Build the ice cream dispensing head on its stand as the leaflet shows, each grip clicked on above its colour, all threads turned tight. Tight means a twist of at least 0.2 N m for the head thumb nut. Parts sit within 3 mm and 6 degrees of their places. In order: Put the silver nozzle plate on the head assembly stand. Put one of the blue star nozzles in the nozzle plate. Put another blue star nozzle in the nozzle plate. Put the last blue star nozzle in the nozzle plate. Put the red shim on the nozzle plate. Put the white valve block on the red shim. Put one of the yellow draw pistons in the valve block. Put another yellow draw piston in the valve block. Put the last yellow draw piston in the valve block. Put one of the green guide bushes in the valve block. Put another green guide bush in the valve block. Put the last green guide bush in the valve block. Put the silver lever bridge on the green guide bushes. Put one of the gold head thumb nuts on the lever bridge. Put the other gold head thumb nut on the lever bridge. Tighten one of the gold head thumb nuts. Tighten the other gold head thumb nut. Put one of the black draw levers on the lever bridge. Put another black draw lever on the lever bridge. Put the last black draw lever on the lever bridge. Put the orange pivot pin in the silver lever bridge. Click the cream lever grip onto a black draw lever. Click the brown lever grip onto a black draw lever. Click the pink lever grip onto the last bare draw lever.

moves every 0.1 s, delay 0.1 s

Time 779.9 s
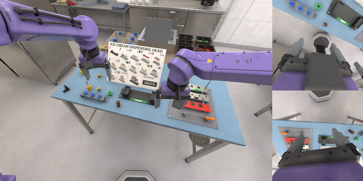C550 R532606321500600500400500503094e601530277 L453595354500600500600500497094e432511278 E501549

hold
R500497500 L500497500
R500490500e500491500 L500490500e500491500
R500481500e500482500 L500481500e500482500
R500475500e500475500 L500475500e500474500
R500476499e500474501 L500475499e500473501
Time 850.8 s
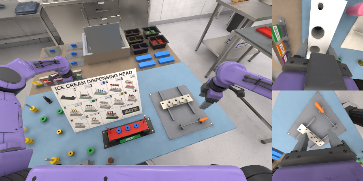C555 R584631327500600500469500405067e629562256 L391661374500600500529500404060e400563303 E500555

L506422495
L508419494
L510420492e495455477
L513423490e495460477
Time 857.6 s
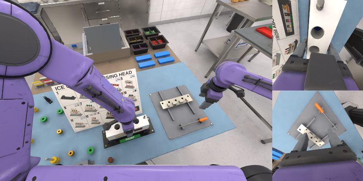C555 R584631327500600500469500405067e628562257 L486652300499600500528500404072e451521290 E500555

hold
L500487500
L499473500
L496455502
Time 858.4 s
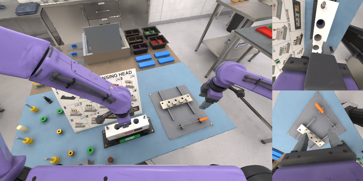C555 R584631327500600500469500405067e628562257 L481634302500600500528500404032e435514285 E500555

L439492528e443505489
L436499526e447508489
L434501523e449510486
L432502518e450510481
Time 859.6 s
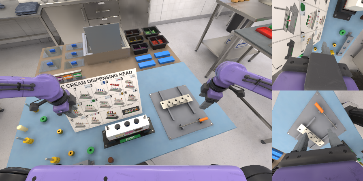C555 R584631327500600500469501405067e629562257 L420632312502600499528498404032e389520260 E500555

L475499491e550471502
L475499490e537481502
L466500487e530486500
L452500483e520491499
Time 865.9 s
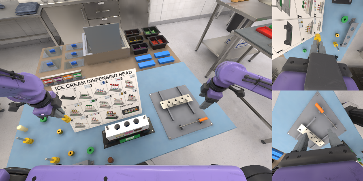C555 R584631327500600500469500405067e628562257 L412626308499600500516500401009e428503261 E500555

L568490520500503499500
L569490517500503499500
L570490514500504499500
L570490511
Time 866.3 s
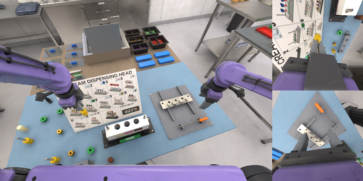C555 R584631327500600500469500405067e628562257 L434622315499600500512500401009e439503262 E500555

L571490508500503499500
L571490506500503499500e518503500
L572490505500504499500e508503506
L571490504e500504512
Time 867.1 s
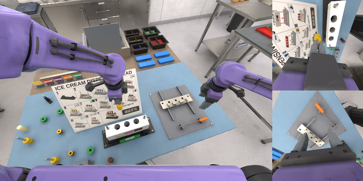C555 R584631327500600500469500405067e628562257 L480616320499600500505500400009e449505265 E500555

L571489503e508517531
L570490503500503499500e511520533
L568490503500503499500e516523531
L565490503500503499500e520524528
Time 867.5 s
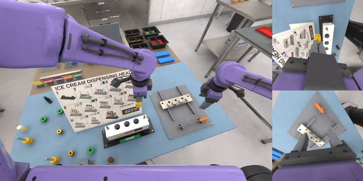C555 R584631327500600500469500405067e628562257 L503612320499600500502500400009e451510275 E500555

L555491502e520522521
L542493501500502499500e516518516
L524496500e510511510
L511498500
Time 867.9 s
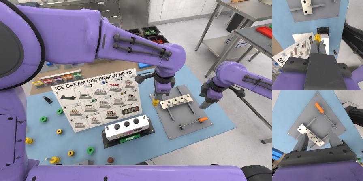C555 R584631327500600500469500405067e628562257 L522609321500600500499500400009e457517283 E500555

hold
hold
hold
hold
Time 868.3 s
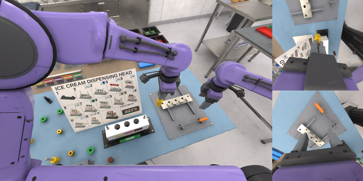C555 R584631327500600500469500405067e628562257 L525609321500600500498500400009e459519284 E500555

Le497502504
L499500500e491506511
Le486510518
Le485511519
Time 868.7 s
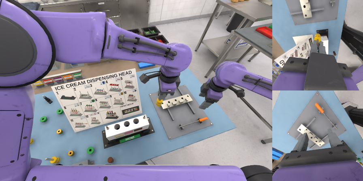C555 R584631327500600500469500405067e628562257 L525609321500600500498500400009e458519285 E500555

hold
R500500500
hold
hold
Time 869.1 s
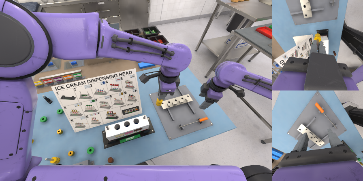C555 R584631327500600500469500405067e628562257 L525609321500600500498500400009e454522290 E500555

B499500503
B493500514
B485500532
R498499499 B476499550
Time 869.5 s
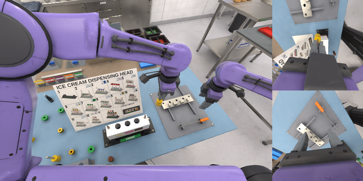C555 R583632327500600500469500405067e628562255 L525609321500600500498500400009e454522290 E500555

L497498497 B470498562
R497498498500499500500 B467498567
L498499499500499500500 B469498564
B473499556
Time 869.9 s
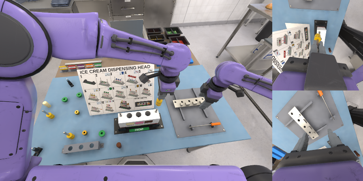C555 R584631327500600500469500405067e629561256 L525609321501600500498500400009e456522293 E500555

B479499542
B488500524
hold
R502500501500501500500 L502500501500501500500
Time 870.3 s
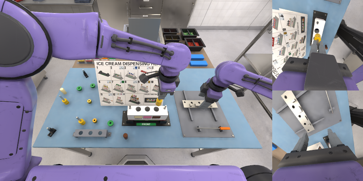C555 R583631327500600500470500405067e628561258 L525609322500600500499500400009e454522291 E500555

R502501501
L501500500
hold
hold
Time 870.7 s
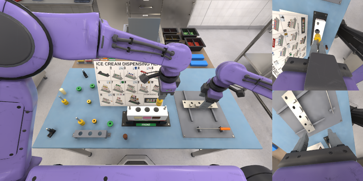C555 R584631327500600500469500405067e628562257 L525609321500600500498500400009e454522290 E500555

hold
hold
hold
hold
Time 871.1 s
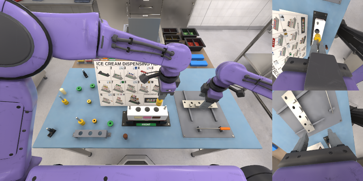C555 R584631327500600500469500405067e628562257 L525609321500600500498500400009e454522290 E500555

hold
L499509501
L499519502
L499530503
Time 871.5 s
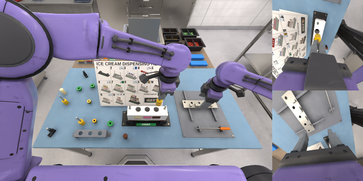C555 R584631327500600500469500405067e628562257 L525610322500600500498500400009e454522290 E500555

L499534502
L499532501
L499525500
L499516500
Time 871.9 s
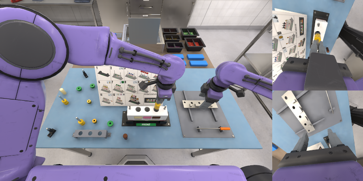C555 R584631327500600500469500405067e628562257 L525621322500600500498500400009e457526292 E500555

hold
hold
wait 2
L501503500500499500500
L502507500
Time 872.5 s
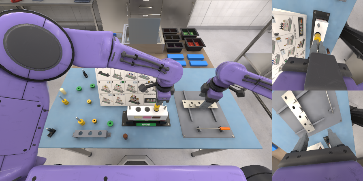C555 R584631327500600500469500405067e628562257 L525624322500600500498500400009e458527293 E500555

L502511500
L501514500
L500522500e504512508
L499530500e502520514
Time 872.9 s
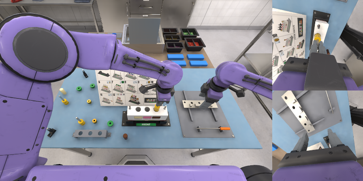C555 R584631327500600500469500405067e628562257 L525627322500600500499500400009e459529294 E500555

L500534500e502523515
L500531500e501522514
L500524499e501518511
L500518499e499514509
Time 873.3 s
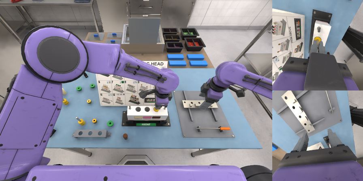C555 R584631327500600500469500405067e628562257 L525637322500600500499500400009e460535298 E500555

L500513499e500511506
L500510500e501508504
L499507500
hold
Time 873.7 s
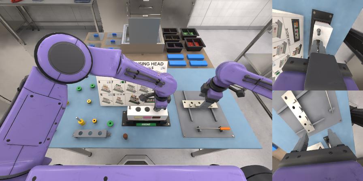C555 R584631327500600500469500405067e628562257 L526642322500600500499500400009e460539301 E500555

hold
hold
L500503500
L500501500500500501512
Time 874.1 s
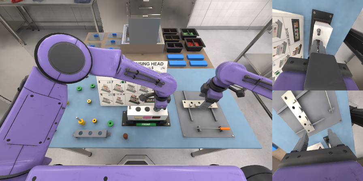C555 R584631327500600500469500405067e628562257 L525642323500600500499500400009e460539301 E500555

L500500500
hold
hold
hold
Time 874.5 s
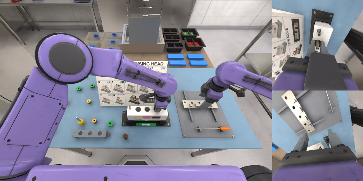C555 R584631327500600500469500405067e628562257 L525642322499600500499500400021e460539300 E500555

hold
hold
hold
L500488500
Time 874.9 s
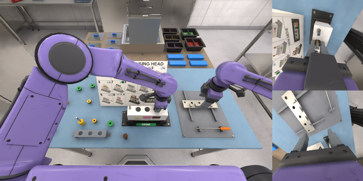C555 R584631327500600500469500405067e628562257 L525642322499600500499500400021e460539300 E500555

L498474500
L492457501
L482450503500500500511
L465460506e460475495
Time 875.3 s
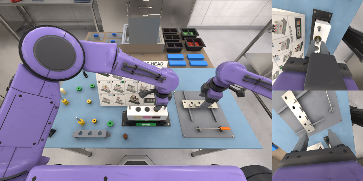C555 R584631327500600500469500405067e628562257 L524633322500600500499500400021e458535299 E500555

L448476509
L436493511
L432501512
L431505512
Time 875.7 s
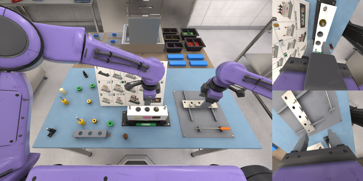C555 R584631327500600500469500405067e628562257 L508625326500600501499501400032e443528298 E500555

L431506512e446498496
L431507512e446502494
L431507512
L431508512
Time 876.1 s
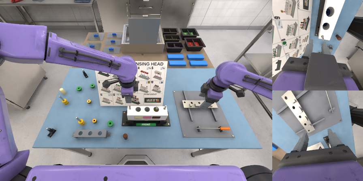C555 R584631327500600500469500405067e628562257 L485627330500600500499500400032e425526296 E500555

L431507512
L431507512e450509484
L431506511
L431507511
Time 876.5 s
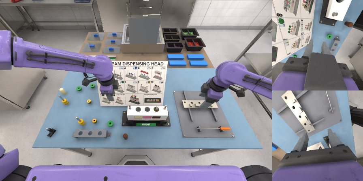C555 R584631327500600500469500405067e628562257 L463629334500600500499500400032e408528292 E500555

L431506512
L431507512e459517479
L431506512
L431507512
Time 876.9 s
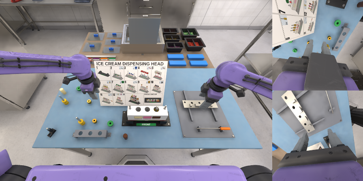C555 R584631327500600500469500405067e628562257 L440631338500600500499500400032e393532285 E500555

L431506512
L431507513e472521480
L431506513
L431506513
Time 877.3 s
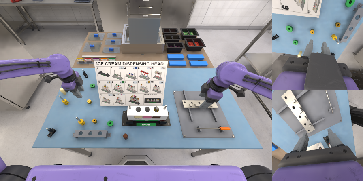C555 R584631327500600500469500405067e628562257 L417633342500600500499500400032e382539278 E500555

L431506512
L431506512e485520490
L433508511500500500500e487521493
L439515510
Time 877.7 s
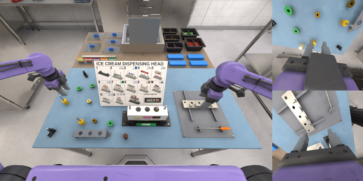C555 R584631327500600500469500405067e628562257 L395635347500600500499500400032e375545273 E500555

L448523509
L465528507500500501500
L481528504
L493519502
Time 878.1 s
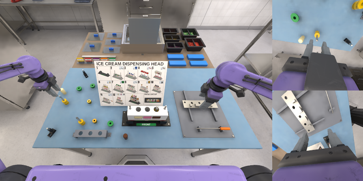C555 R584631327500600500469500405067e628562257 L379643349501600500499500400032e373552273 E500555

hold
hold
hold
L501508500
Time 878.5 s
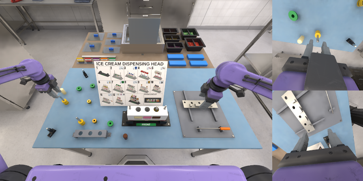C555 R584631327500600500469500405067e628562257 L377646350500600500499500400032e373553275 E500555

L501517500
L501524500
L501525500
L501521500
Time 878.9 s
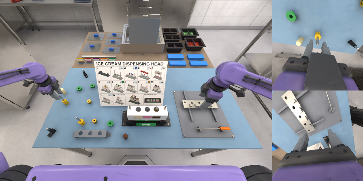C555 R584631327500600500469500405067e628562257 L378652350500600500499500400032e374555276 E500555

L500515500
L500509500
hold
hold
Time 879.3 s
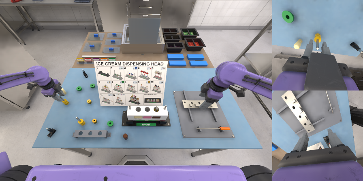C555 R584631327500600500469500405067e628562257 L378657350500600500499500400032e375557279 E500555

hold
L500500500500500500468
hold
hold
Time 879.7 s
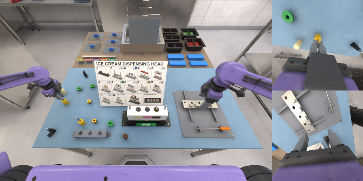C555 R584631327500600500469500405067e628562257 L378657350500600500499500400009e375557279 E500555

hold
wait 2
L501486499
L503471499e495491487
L513455497e494484481
